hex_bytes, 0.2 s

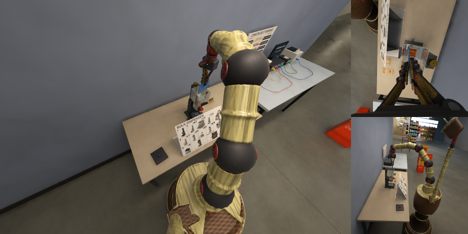R 210 543 685, -1 100 -1, -65 0 76, 3. Base. Camera 1722, 0 82 58, 100 0 0

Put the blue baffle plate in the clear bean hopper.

8007FF83A800800800FFC800800800
